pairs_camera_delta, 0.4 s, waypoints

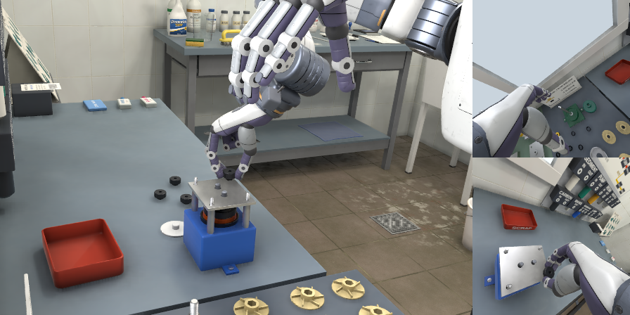R -10 24 901, -6 92 39, -94 -18 29, 17, tips 15 31 124, 24 63 125, 6 63 125, -10 43 56, -22 42 51. L 58 -72 485, -6 92 38, 92 -10 39, 96, tips 15 12 123, 21 -106 124, 4 -106 125, -13 -107 122, -28 -104 102. Base. Camera 505, 6 -92 -38

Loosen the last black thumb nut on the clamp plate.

R: position x=+0 y=-1 z=+1 rotation rx=+2.9 ry=-47.2 rz=-19.8 grip=-15 thumb thumb_x=+2 thumb_y=+21 thumb_z=-7 index index_x=-2 index_y=-10 index_z=-4 middle middle_x=+0 middle_y=-8 middle_z=-4 ring ring_x=+0 ring_y=+0 ring_z=+0 little little_x=+0 little_y=+0 little_z=+0 | L: position x=-1 y=+0 z=+0 rotation rx=-0.1 ry=+0.0 rz=-0.1 | base forward=+0 left=+0 turn_left=+0.0
